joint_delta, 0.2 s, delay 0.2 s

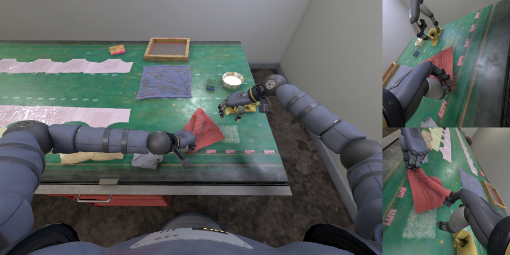R joints 51 41 -56 80 91 -63 -47, 572 -174 949, -2 6 -100, 33 94 5, 48, tips 15 15 125, 24 78 125, 6 78 125, -10 40 66, -21 39 60. L joints 63 35 -101 115 23 -51 59, 428 12 893, 3 -3 -100, -73 68 -4, 0, tips 17 -41 123, 25 -55 126, 7 -53 125, -10 -43 56, -22 -42 51. Torso joints 800. Base. Head 0 55. Camera 122 0 1500, 57 0 -82, 0 -100 0

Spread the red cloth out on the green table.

R499470490482533435358499t500500500i499500500m500500500r500500500l500500500 L515502488491526535462500t500484494i497512495m499509495r500500500l500500500 B500500500
